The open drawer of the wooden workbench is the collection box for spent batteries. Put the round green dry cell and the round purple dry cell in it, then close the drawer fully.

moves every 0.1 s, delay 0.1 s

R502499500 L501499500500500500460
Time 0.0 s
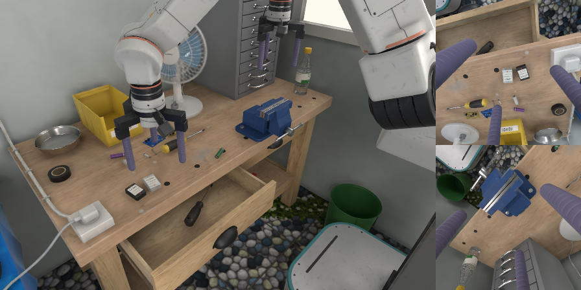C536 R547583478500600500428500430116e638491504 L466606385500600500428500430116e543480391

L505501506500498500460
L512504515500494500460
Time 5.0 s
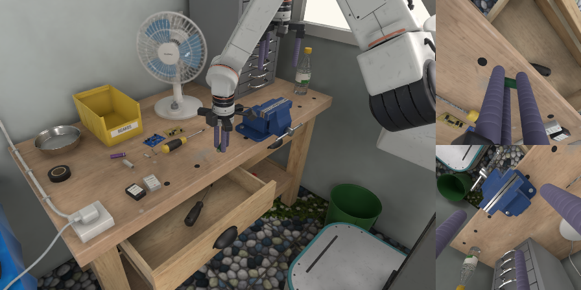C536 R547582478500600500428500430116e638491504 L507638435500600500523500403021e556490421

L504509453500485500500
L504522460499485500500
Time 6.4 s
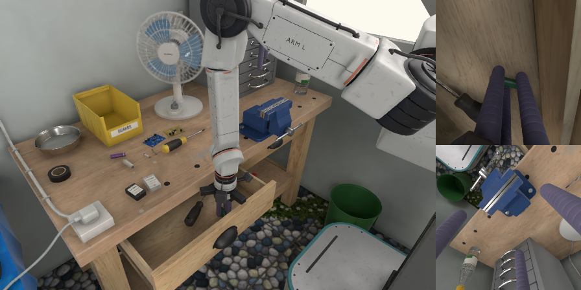C536 R547583477500600500428500430116e638491504 L509688410500600500569500428021e511526404

hold
L501499500
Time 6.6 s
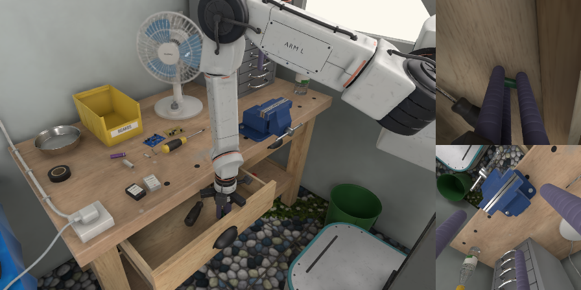C536 R547583477500600500428500430116e638491504 L509689410500600500569500428021e510527403

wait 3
L501499500500500500515
hold
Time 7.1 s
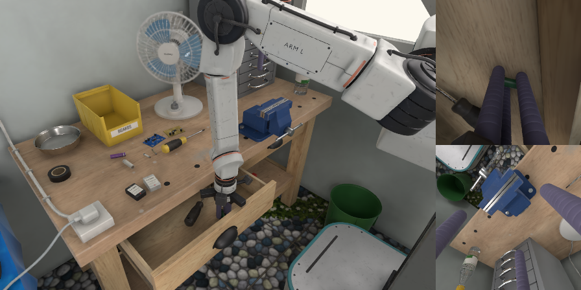C536 R547583477500600500428500430116e638491504 L509690410500600500569500428021e510528403

hold
hold
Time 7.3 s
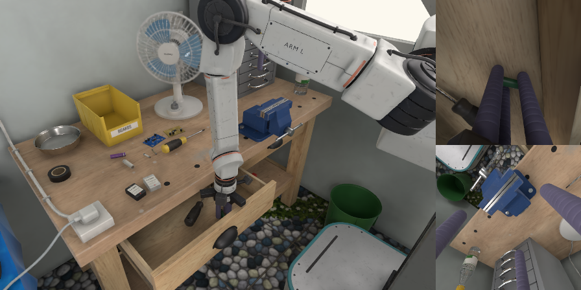C536 R547583477500600500428500430116e638491504 L509690410500600500569500428035e510528403

hold
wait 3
L501487499
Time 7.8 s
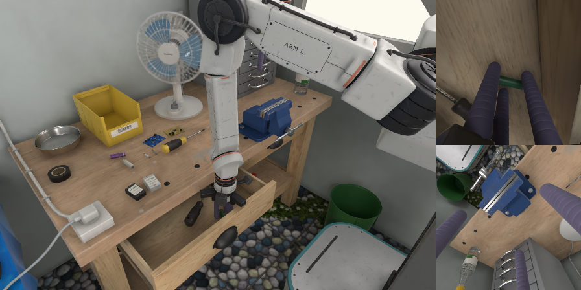C536 R547583477500600500428500430116e638491504 L509690410500600500569500428036e510528403

L501473500500500500510
L501459500
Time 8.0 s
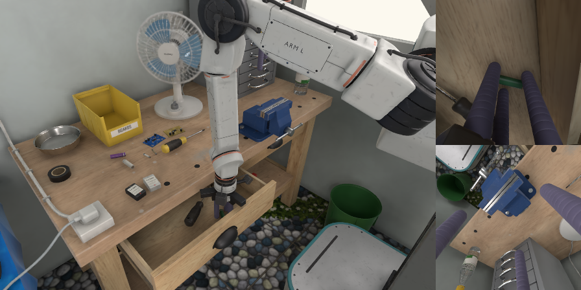C536 R547583477500600500428500430116e638491504 L509688410500600500569500428036e511526403

L501450500500502500500
L501445500500504500500
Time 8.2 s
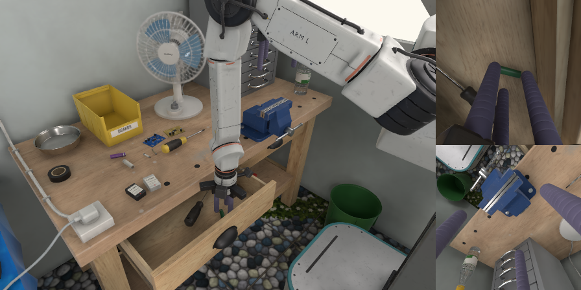C536 R547583477500600500428500430116e638491504 L509679410500600500569501428037e515517404

L501444499499505501500
L499445500499505501500e552459519
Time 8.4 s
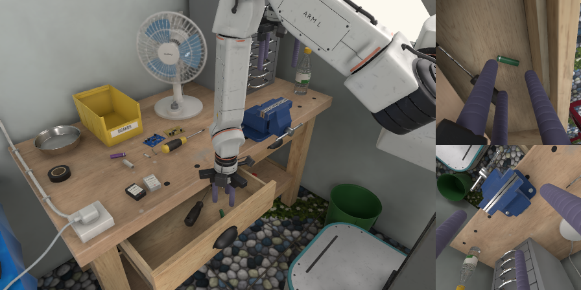C536 R547583477500600500428500430116e638491504 L509667411500600501567501426046e523506406

L496446501500505500500e553465517
L485451505500506500500e546476516
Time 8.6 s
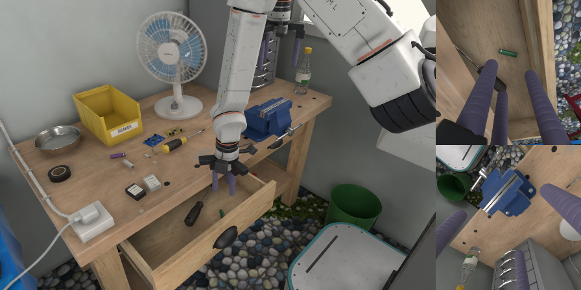C536 R547583477500600500428500430116e638491504 L508652411498600501564502423046e540492410

L473459510499506500500e534488516
L461474514499506500500e512503515
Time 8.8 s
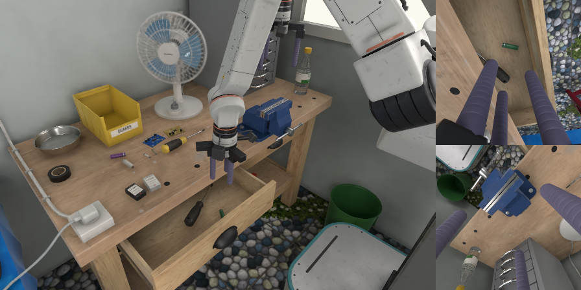C536 R547582477500600500428500430116e638491504 L505644411498600501561502421046e544489411

L452487517500506500500e493514514
L449496518500506500500e482521512
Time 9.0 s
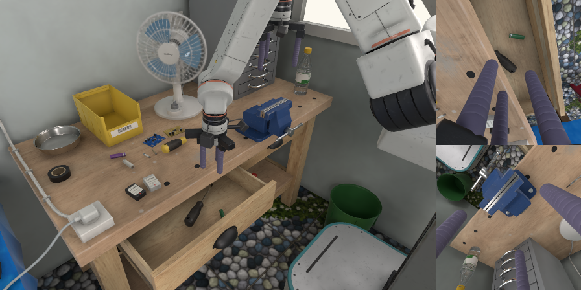C536 R547582477500600500428500430116e638491504 L497637414498600501557502418046e548489414

L449500518500505501500
L449500518500505501500
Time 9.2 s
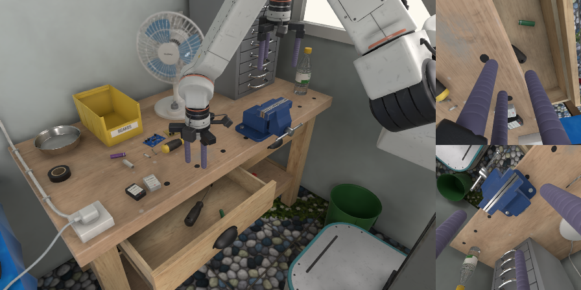C536 R547583478500600500428500430116e638491504 L483637419499600501553501415046e542495417

L449500518500506501500
L450500518500506501500
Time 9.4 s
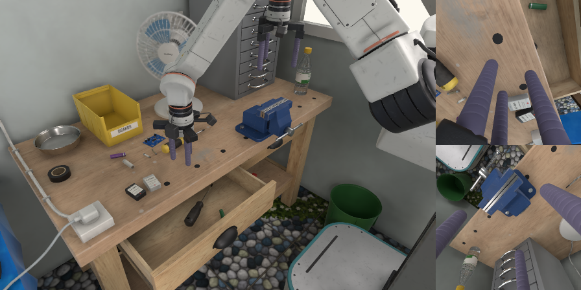C536 R547583478500600500428500430116e638491504 L474637422498600501550501413046e539498417

L450500518501505502500
L450500518501505502500
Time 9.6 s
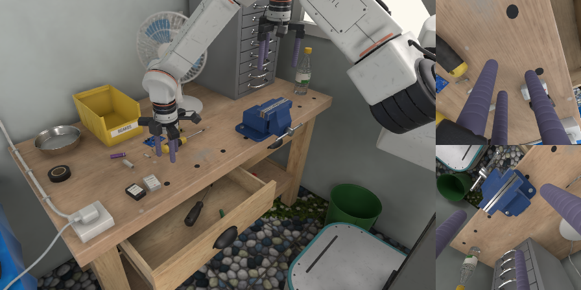C536 R547582477500600500428500430116e638491504 L462637426499600500546501411046e533504418

L451500517500505502500
L456500516500505501500
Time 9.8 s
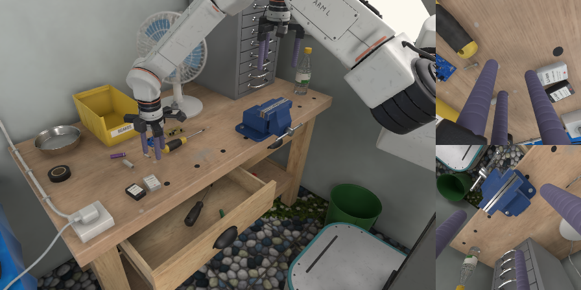C536 R547583477500600500428500430116e638491504 L451637430498600501543502410046e528510417

L461500515501504501500e478536497
L464500513501504502500
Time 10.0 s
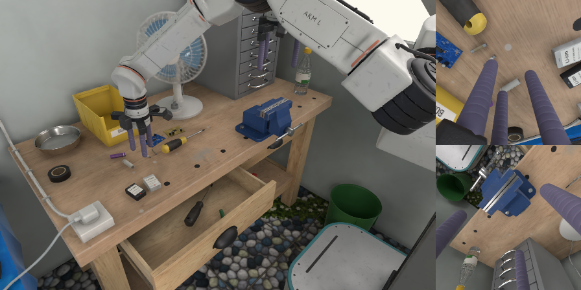C536 R547583477500600500428500430116e638491504 L441638434498600500539501408046e522518416

L469500512501504502500
L472499512501503501500
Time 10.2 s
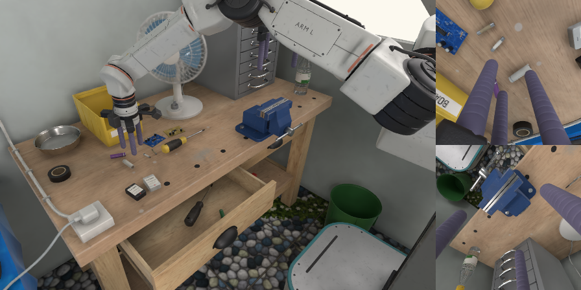C536 R547583477500600500428500430116e638491504 L432638436497600501536502407046e518525415

L474499510501503501500
L478500507
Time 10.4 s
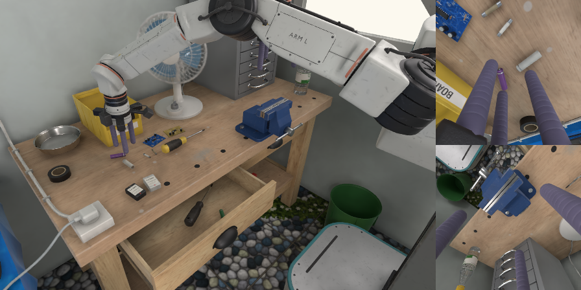C536 R547582477500600500428500430116e638491504 L426638439497600501534502406046e514532413

L485500506501501501500
L493498504
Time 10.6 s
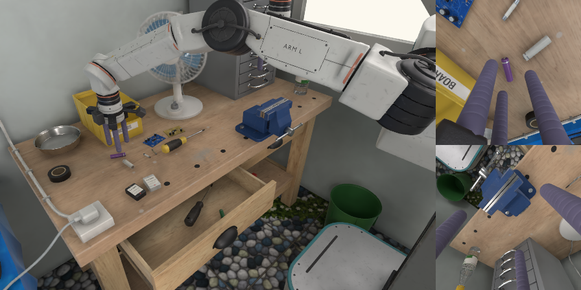C536 R547583477500600500428500430116e638491504 L420639440497600501532502405046e511540411

L499498501500501501500
L502498500
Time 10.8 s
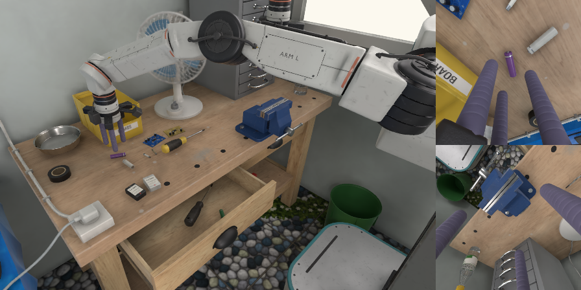C536 R547583477500600500428500430116e638491504 L418639441497600502532503405046e509543410

hold
hold
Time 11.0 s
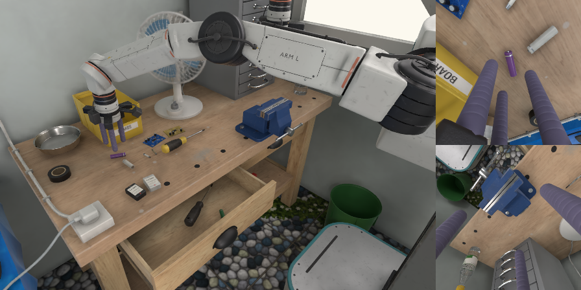C536 R547582477500600500428500430116e638491504 L418639442496600501531502405046e509544410

hold
L503498500
L504498500
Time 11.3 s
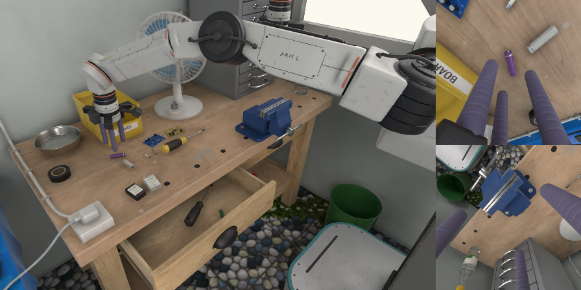C536 R547583477500600500428500430116e638491504 L418639441496600502531503405046e509543410

hold
hold
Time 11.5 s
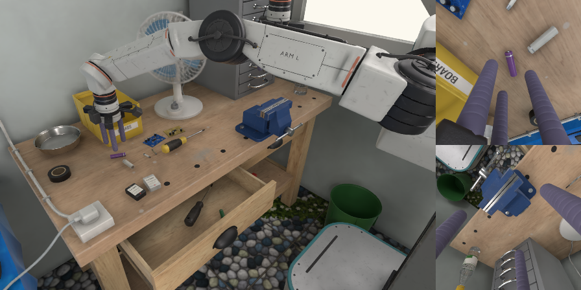C536 R547583477500600500428500430116e638491504 L418638442496600502531503405046e510543410

L502500499
L502507499
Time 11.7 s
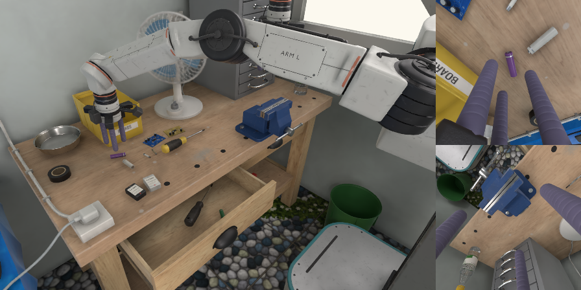C536 R547583477500600500428500430116e638491504 L418638442496600502531503405046e510543410

L501515499
L501518500
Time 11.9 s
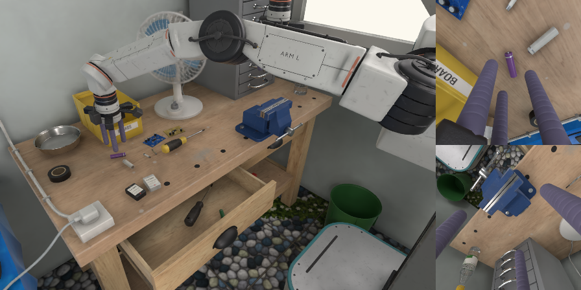C536 R547582477500600500428500430116e638491504 L418640442496600502531503405046e509544410

L501517500501499501500
L502514500
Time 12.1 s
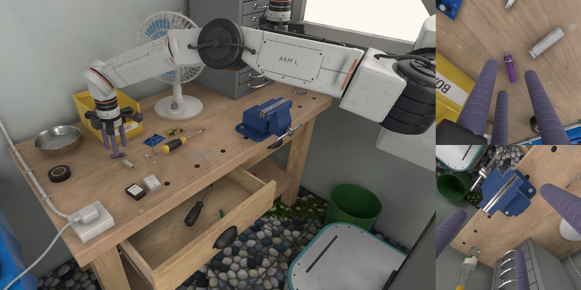C536 R547583477500600500428500430116e638491504 L418645442497600501531502405046e509548410

L503511500
L502505500
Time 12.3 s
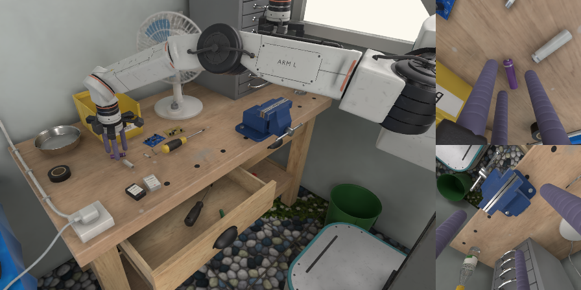C536 R547583477500600500428500430116e638491504 L418648442496600502532503405046e508550410

hold
hold
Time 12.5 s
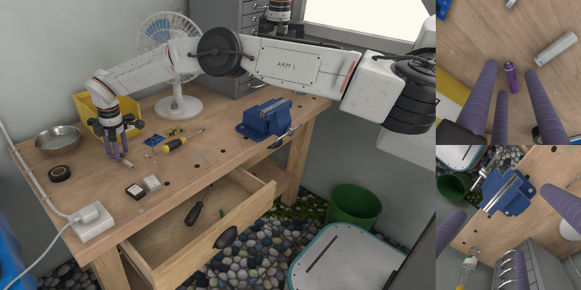C536 R547582477500600500428500430116e638491504 L418650442496600502532503405046e508551410

L502499499500500500460
L502499499500500500460
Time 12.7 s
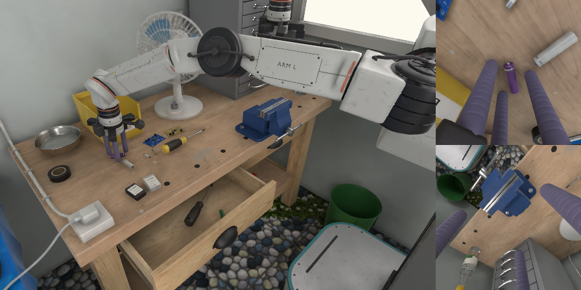C536 R547583477500600500428500430116e638491504 L418650442496600502532503405046e508551410

L502499499500500500460
L501499500500500500460
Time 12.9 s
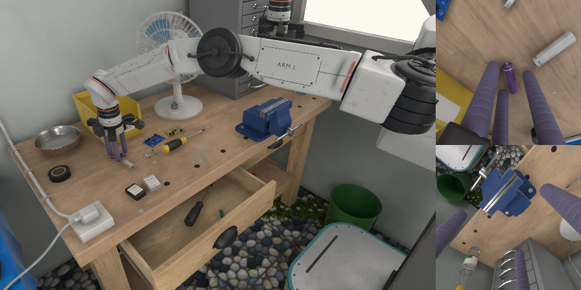C536 R547582477500600500428500430116e638491504 L418650441496600502532503405028e508551410

L502499500
hold
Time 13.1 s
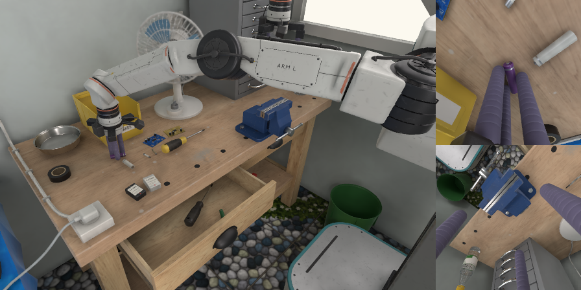C536 R547583477500600500428500430116e638491504 L418650442496600502532503405021e508552409

hold
hold
L503488499
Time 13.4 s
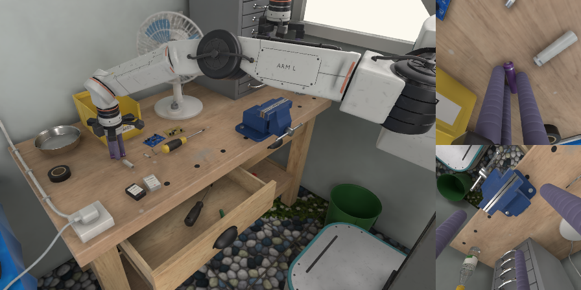C536 R547583477500600500428500430116e638491504 L418650442496600501532503405021e508552409

L504477498501499500500
L508471492500498500500
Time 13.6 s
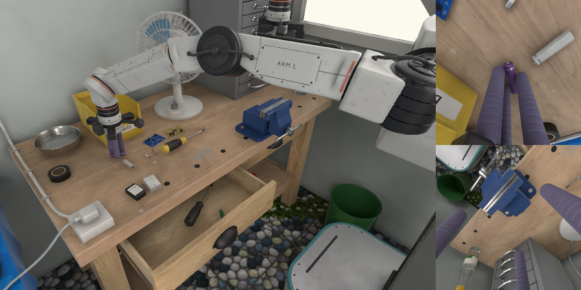C536 R547583478500600500428500430116e638491504 L418647442496600502532503405021e508550410

L514473485500497500500
L519480480500496500500e511464505
